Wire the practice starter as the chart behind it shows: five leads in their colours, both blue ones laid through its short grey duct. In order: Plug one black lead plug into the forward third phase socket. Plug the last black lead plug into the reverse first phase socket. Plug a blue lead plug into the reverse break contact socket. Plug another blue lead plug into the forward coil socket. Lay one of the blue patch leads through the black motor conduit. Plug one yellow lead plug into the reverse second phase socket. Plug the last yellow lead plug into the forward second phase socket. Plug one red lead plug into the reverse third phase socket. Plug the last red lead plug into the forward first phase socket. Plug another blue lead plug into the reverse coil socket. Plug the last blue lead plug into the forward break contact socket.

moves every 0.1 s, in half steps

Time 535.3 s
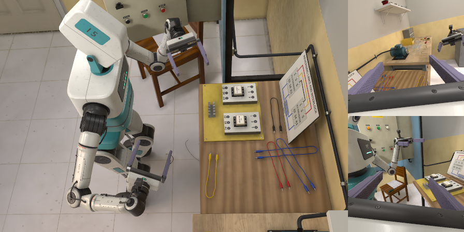C557 R443845439525507597593527474128e359867396 L486822520531510405405507470128e436884587

hold
R493500500
R481498501
R465498503
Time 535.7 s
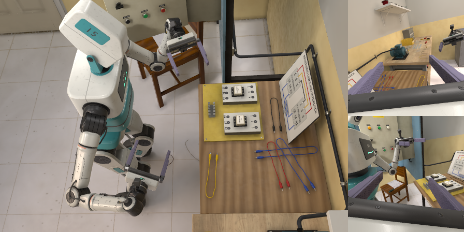C557 R440845439525507597593527474128e358868396 L486822520531510405405507470128e436884587

R452498505
R452500505
R462502503
R478502501
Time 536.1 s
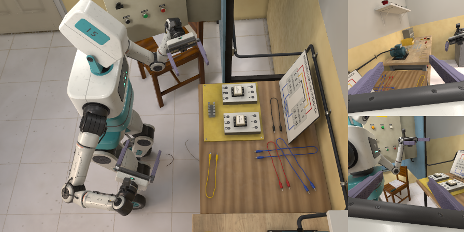C557 R431845439526507596593527474128e351871402 L486822520531510405405507470128e436884587

hold
hold
R500500500
B500500497
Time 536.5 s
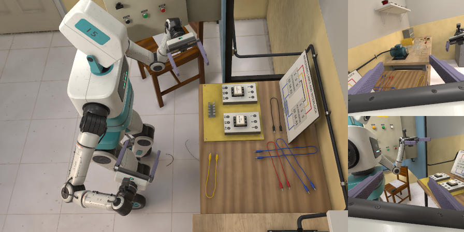C557 R430845440525507597593527474128e351871402 L486822520531510405405507470128e436884587

B500500488
B500500476
B500500464
R499500498 L500500497 B500500454
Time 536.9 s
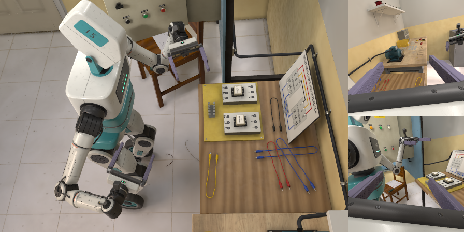C557 R423845435533507594590527466128e343871404 L486822510523510403403507478128e440884583

B500500445
L499500498 B500500438
B500500432
B500500427
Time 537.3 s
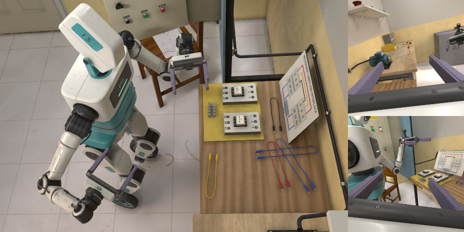C557 R406845426551507586582527449128e322871412 L482822487503510401400507498128e451884568

B500500425
R497500500 B500500425
L500500500 B500500426
R500500500 B500500429
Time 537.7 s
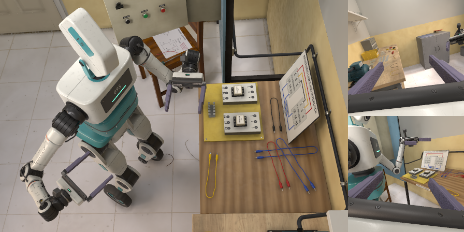C557 R384845421570507571568527431128e299871426 L472822463480510403402507521128e461884549

B500500435
B500500442
B500500450
B500500460
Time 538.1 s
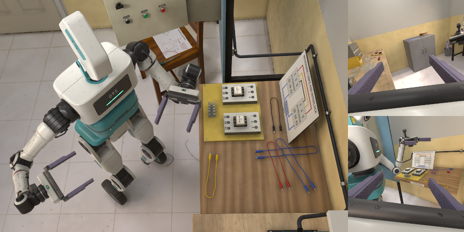C557 R367845420581507558555527421128e284871441 L462822446464510407407507537128e465884532

R503500500 L501500502 B500500471
B500500482
R503500500 L502500503 B501500493
B508500500
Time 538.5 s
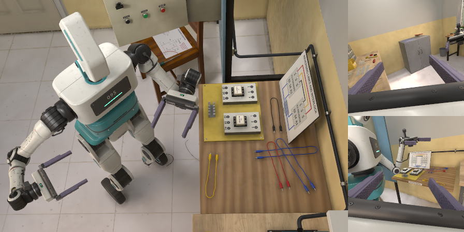C557 R364845420583507555551527419128e280871446 L459822442460510409409507541128e466884526

B519500501
B533500500
B544500500
B553500500
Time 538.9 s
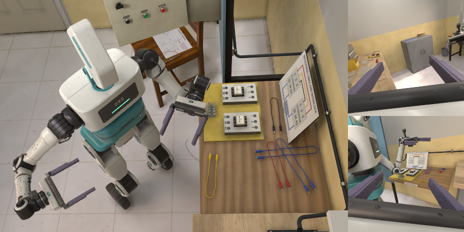C557 R375845409583507555551527419128e289871437 L470822431460510409409507541128e475884517

B558500500
B561500500
B562500500
B559500500
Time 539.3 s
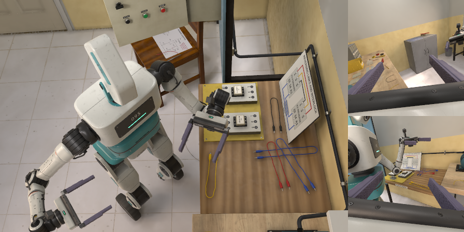C557 R394845389583507555551527419128e307871417 L489822411460510409409507541128e494884498

B553500500
B545500500
B535500500
B523500500
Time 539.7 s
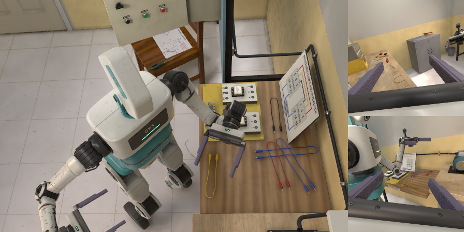C557 R407845376583507555552527419128e322871402 L502822398460511409409506541128e509884483

B510500501
B502500505
B502500514
B506500525
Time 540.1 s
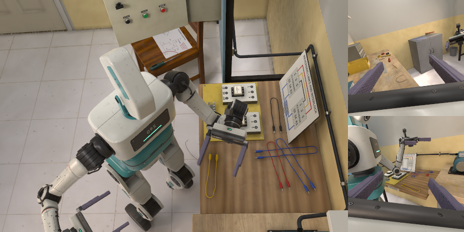C557 R411845374582507557554527420128e325871398 L505822399462510408408507538128e510884483

B509500536
B512501546
R501500502 L501500502 B514501555
B516501563
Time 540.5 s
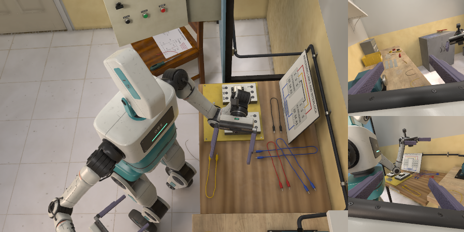C557 R430845371572507569565527429128e340871384 L519822410477510403403507524128e512884492

B517501569
L501500502 B518501573
B519501576
R502500499 B519501576
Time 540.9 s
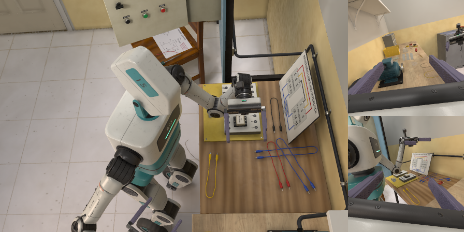C557 R459845372554507584580527446128e367871364 L537822430500510401400507501128e511884508

R502500499500500500500 B519501575
B518501573
B516501568
B515501562
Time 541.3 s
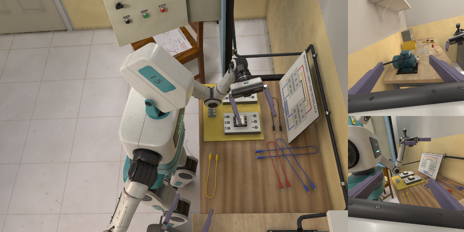C557 R486845378534507594590527465128e399871350 L549822453521510403402507479128e506884523

B514501555
L499500498 B511501546
B508501535
B506500525
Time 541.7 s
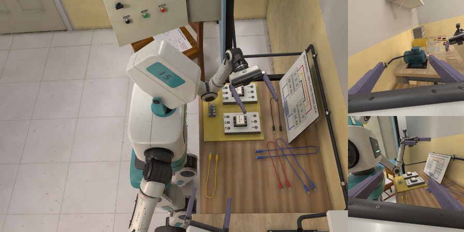C557 R501845385522507597594527477128e421871346 L554822467534510406406507467128e502884532

R497500500 L500500497 B504500514
L502500496
hold
hold
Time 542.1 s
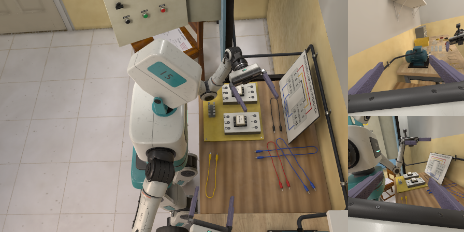C557 R502845386520507598594527478128e424871345 L554822469535510407406507465128e501884534

R499500498
hold
hold
R504496502 L502506503499500508460
R510492507 L506512505500498520460
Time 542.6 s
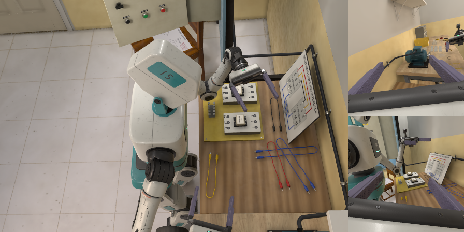C557 R502845386521507598594527478128e424871345 L555823469535511407406504465128e501884534

R518486514 L513524511499498536460
R526480518 L517536517498496551500
R531476522 L523546521498492566460e511490512
R536472526 L525552524500490572460e513486511
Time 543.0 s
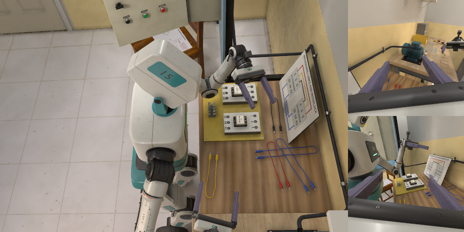C557 R507840390520507598594527479128e429869342 L558830472532522408413469462088e503882537

R539472526 L525556524500486574460e509486513
R539472526 L523560525501484576460e506486532
R537474527 L523564525503480575460e503484545
R540476528 L526564526503476572471e501480549
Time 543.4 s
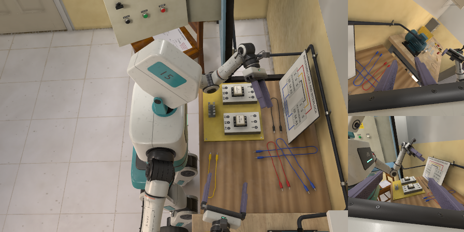C557 R516834396520507598594527479128e436865336 L564843478525539411449428454048e504879543

R541478529 L524564527505474571500e501478546
R541478529 L526568528507472571500
R541480529 L524572527508468569500e504482522
R543482528 L524574527510466567500e503480528
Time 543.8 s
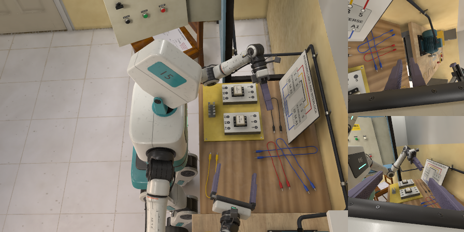C557 R525830403520507598594527479128e444858331 L569859484518554418504416446021e504875550

R543482528 L524574527510462567500e505482521
R544484530 L526576528511460566500e509488506
R542488531 L524580527513458562500e511488505
R544490530 L524582527515456561500e509482513
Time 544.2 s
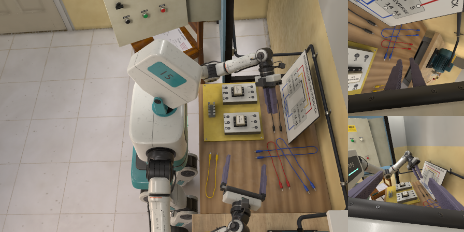C557 R534826410520507598594527479128e453848326 L574876490510567427559437450021e506871553

R544492530 L524584530515454558500
R544494530 L524586530517452557500
R546496529 L523588525519452553500
R545498531 L522586523520454547500
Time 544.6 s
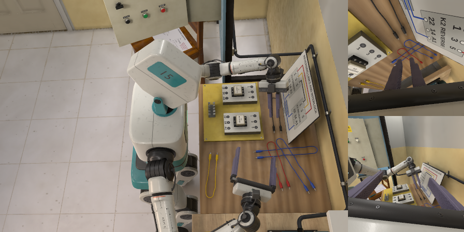C557 R544825417520507598594527479128e464844326 L580895496502578438593476473021e509868552

R541500529 L518576521516460538500
R535500524 L512562516513470528500
R525500517 L506542508508484514500
R513500511 L505524504504494505500
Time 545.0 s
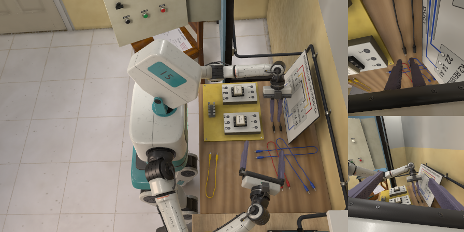C557 R552825422520507598594527479128e474849330 L582909500497584445600500494021e512868549

R505500504 L501510502
L500502500
hold
hold
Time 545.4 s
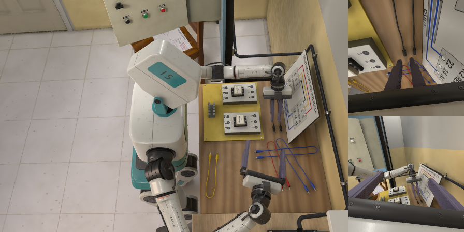C557 R552825423520507598594527478128e474849331 L583910500497584446600500494021e512868548

L499506498
L498514494
L497526490
L498536487
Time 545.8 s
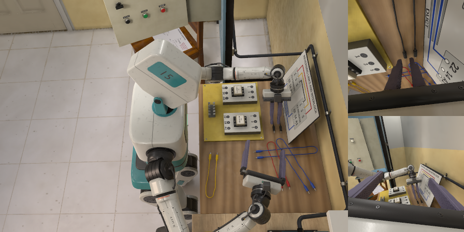C557 R552825423520507598594527478128e474849330 L582915498497584446600500494021e511869548

L496536488500498500500
L497532492
L499526496
L500522497
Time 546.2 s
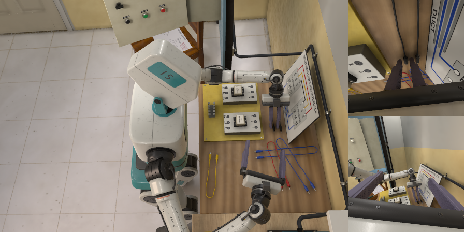C557 R552825423520507598594527478128e474849330 L582921496497584445600500495021e510871546

L500514500
L500508500
L500504500
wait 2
L500504500502500499479
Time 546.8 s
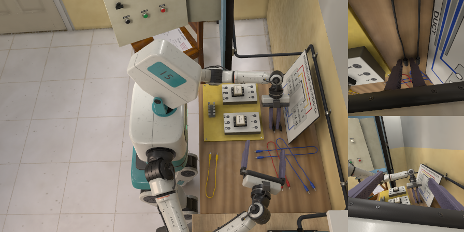C557 R552825423520507598594527478128e474849330 L582922496497584445600500495021e510871546

hold
L500504500500500500500
hold
hold
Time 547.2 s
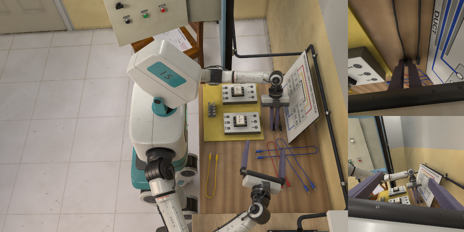C557 R552825423520507598594527478128e474849330 L582922497498584446600500495011e510872546

hold
hold
hold
R499504506498500501460 L502494499
R497510510497500500460 L502480499e502500496
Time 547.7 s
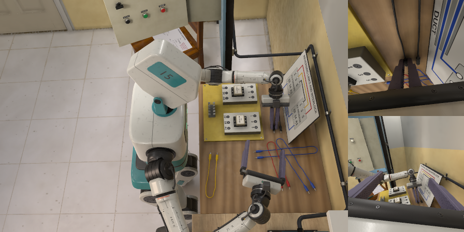C557 R552825423520507598594527478128e474849330 L582922496497584446600500495010e510872546

R492516516496502498460 L504448492494500499500
R485522523493502498460 L508420484488500501500
R484530532492502499460 L516390474481498501500
R486536535489502498460 L520368463473496500500
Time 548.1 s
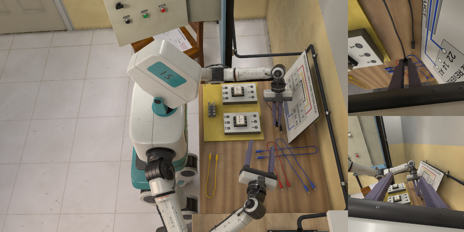C557 R550830428522512597594525476064e473849330 L584905493498579439600499496010e513868546

R488538534489502498466 L523356456468496501500
R489538533489502498500 L525352457467498502500e534460475
R494540532489502498500 L523356463468498501500e532458476
R496542532490502497500 L517362473471496501500e525460484
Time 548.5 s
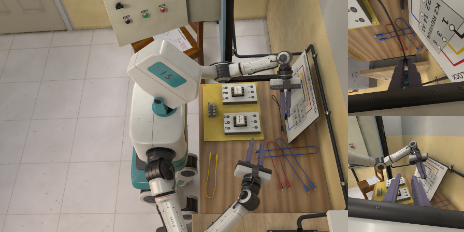C557 R547839436524520595594521472030e473848330 L589873484500562422600499499010e520859542

R499542533490502497500 L511374487471496501500
R501542532489502498500 L505390496474496502500
R502542530490502500500 L502408503477496502500
R504544529492502499500 L502418506478496501500
